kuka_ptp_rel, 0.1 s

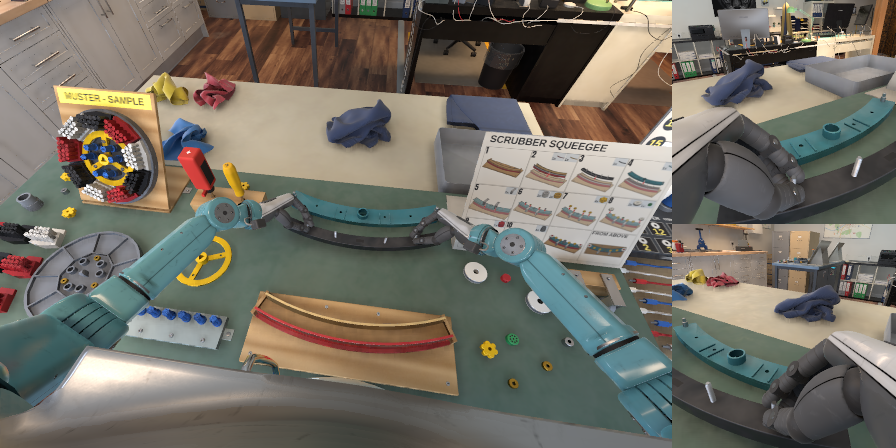R joints 24 32 -37 79 77 -34 3, 497 -140 70, -6 64 -76, 98 18 8, 0, tips 15 38 124, 25 52 126, 6 53 125. L joints 20 29 -30 80 73 -38 1, 495 141 68, -5 -64 -77, -98 18 -8, 0, tips 15 -39 124, 24 -53 125, 7 -53 125. Torso joints 445. Base. Camera 103 10 651, 57 8 -82, 14 -99 0

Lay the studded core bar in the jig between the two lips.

R: PTP_REL {A1 -3.03, A2 2.57, A3 0.69, A4 5.94, A5 -3.51, A6 0.27, A7 4.99}
R: SET_index({index_x -0.9, index_y -1.4, index_z -0.2})
L: PTP_REL {A1 -3.22, A2 2.18, A3 0.77, A4 5.83, A5 -2.69, A6 0.01, A7 4.26}
L: SET_thumb({thumb_x -0.5, thumb_y -1.8, thumb_z -0.6})
